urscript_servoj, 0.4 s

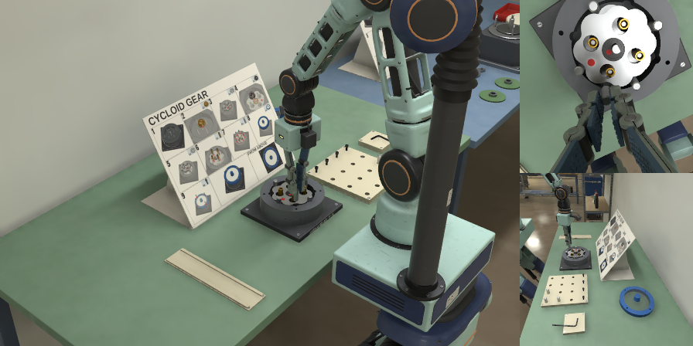R joints 12 13 3 134 -2 33 7, 360 -55 103, 0 -1 -100, -24 -97 1, 11. Torso joints 375. Base. Camera -492 1080 1064, 54 -64 -55, -76 -65 0
servoj([0.2121, 0.2265, 0.0575, 2.3339, -0.0366, 0.5833, 0.1136])
rq_move(235)
set_torso([0.375])
set_base([0.000, 0.000, 0.0000])

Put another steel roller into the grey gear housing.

servoj([0.2162, 0.2463, 0.0604, 2.3405, -0.0270, 0.5555, 0.1056])
rq_move(255)
set_base([0.000, 0.000, 0.0001])
